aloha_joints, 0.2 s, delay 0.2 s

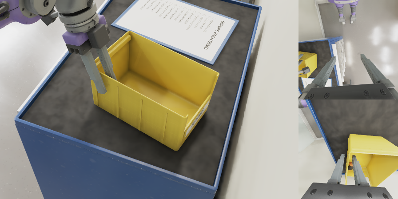R joints 11 13 87 -19 82 95, 463 -350 1062, -6 -33 -94, 97 -23 2, 24. L joints -26 16 51 -3 83 26, 414 -19 1234, 0 0 -100, 0 100 0, 80. Torso joints 288. Camera 17 -569 1591, 63 17 -76, 34 -94 6
[-0.458, 0.282, 0.890, -0.058, 1.448, 0.460, 1.00, 0.191, 0.227, 1.512, -0.324, 1.440, 1.663, 0.30, 0.288]

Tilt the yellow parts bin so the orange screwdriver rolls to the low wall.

[-0.457, 0.281, 0.890, -0.058, 1.447, 0.459, 1.00, 0.187, 0.219, 1.377, -0.329, 1.445, 1.665, 1.00, 0.288]
